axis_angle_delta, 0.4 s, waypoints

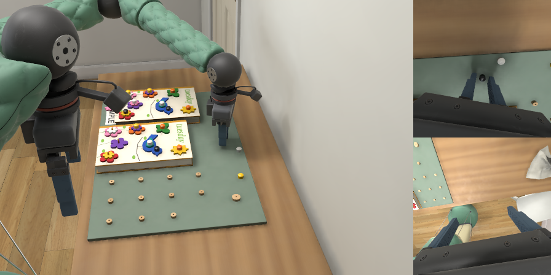R 494 -474 342, 0 0 -100, 0 -100 0, 110. L 829 37 28, 0 0 -100, -34 -94 0, 26. Camera 595 -1037 775, 14 82 -56, 98 -18 -1

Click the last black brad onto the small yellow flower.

right position: 0.0 0.0 0.0
left position: 0.0 0.0 -0.5; rotation: -0.58 -0.21 0.79 0.3
